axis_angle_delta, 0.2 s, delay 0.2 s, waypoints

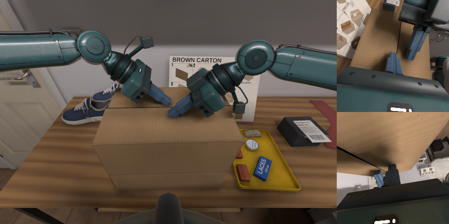R 405 -14 282, -1 73 -68, -100 -1 0, 0. L 453 6 285, 2 -73 -69, -100 -3 -1, 0. Base. Head 0 42. Camera 112 0 547, 74 0 -67, 0 -100 0

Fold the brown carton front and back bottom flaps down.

right position: -2.5 -0.1 4.2; rotation: -0.93 0.36 0.02 0.3
left position: 2.5 0.0 4.2; rotation: 0.94 0.32 -0.11 0.3
base: 0.0 0.0 0.0
head: 0.7 -0.1
